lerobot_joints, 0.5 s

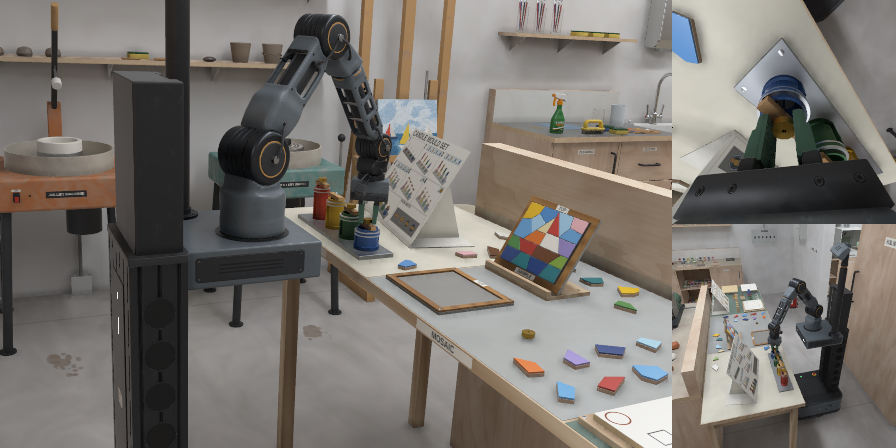R joints -25 32 114 0 34 146, 434 172 943, -1 0 -100, -85 52 1, 23. Torso joints 583. Base. Camera -442 -1441 1426, 42 87 -27, 90 -42 5
{"j1.pos": -24.6, "j2.pos": 32.2, "j3.pos": 114.4, "j4.pos": 0.4, "j5.pos": 33.7, "j6.pos": 145.6, "grip.pos": 25, "t1.pos": 582.9, "forward.pos": 0.0, "left.pos": 0.0, "turn_left.pos": 0.0}

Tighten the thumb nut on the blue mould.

{"j1.pos": -24.7, "j2.pos": 32.1, "j3.pos": 114.5, "j4.pos": 0.3, "j5.pos": 33.7, "j6.pos": 127.0, "grip.pos": 36, "t1.pos": 582.9, "forward.pos": -0.1, "left.pos": 0.0, "turn_left.pos": 0.0}
